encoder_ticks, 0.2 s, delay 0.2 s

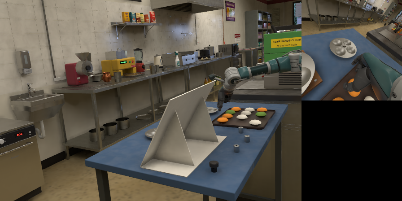R joints 102 68 -110 96 -126 72 -73, 599 -419 69, 23 11 -97, 43 -91 0, 45, tips 15 6 125, 15 87 126, 6 44 74, -9 40 66, -21 39 59. Torso joints 633. Base. Camera 63 1018 440, 56 -80 -20, -83 -55 -9
3206,2824,798,3142,609,2866,1214,45,15,6,125,15,87,126,6,44,74,-9,40,66,-21,39,59,633,0,0,2048

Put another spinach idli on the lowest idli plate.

3187,2962,807,3138,604,2729,1081,45,15,5,125,15,87,126,6,44,74,-10,40,66,-21,39,59,633,0,0,2048
